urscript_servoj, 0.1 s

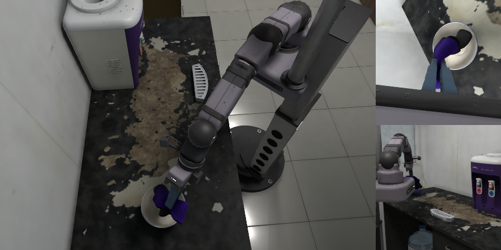R joints -95 63 48 -3 38 92, 0 710 158, -2 50 -86, 7 -86 -50, 9. Torso joints 805. Camera -180 844 989, 33 -39 -86, -76 -65 0
servoj([-1.6654, 1.1028, 0.8436, -0.0441, 0.6699, 1.6134])
rq_move(238)
set_torso([0.805])

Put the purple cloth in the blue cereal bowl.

servoj([-1.6654, 1.1001, 0.8503, -0.0448, 0.6621, 1.6192])
rq_move(247)
